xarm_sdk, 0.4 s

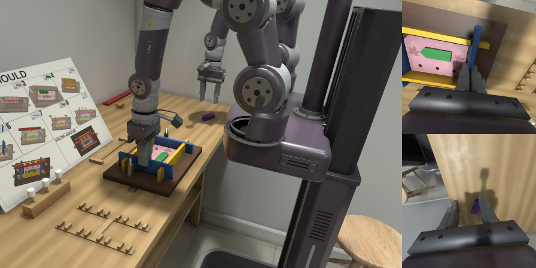R 301 -274 117, 0 0 -100, 100 1 0, 46. L 348 164 56, -1 -2 -100, 1 100 -2, 8. Base. Camera 5 811 494, 25 -87 -43, -94 -32 9
right.set_servo_cartesian([301.0, -273.7, 117.3, -179.8, -0.2, 90.6])
right.set_gripper_position(413)
left.set_servo_cartesian([347.7, 163.9, 55.6, -178.7, -0.3, 179.7])
left.set_gripper_position(70)
base.move(0.0, 0.0, 0.0)

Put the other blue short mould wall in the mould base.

right.set_servo_cartesian([300.7, -273.8, 117.4, -179.8, -0.2, 90.6])
left.set_servo_cartesian([347.6, 164.1, 53.9, -179.3, 0.1, 179.7])
left.set_gripper_position(0)
base.move(0.0, -0.1, 0.0)
